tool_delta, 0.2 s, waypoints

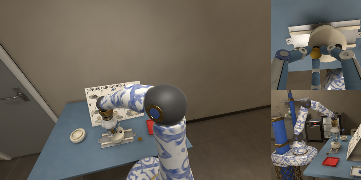R -150 584 331, 0 100 -1, 91 0 -41, 20, tips 0 -18 145, 16 9 145, -15 9 145. Base. Camera 678, 0 60 80, 100 0 0

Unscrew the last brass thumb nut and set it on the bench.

R500500500500500500485t500513493i483491490m516490491 B500500500
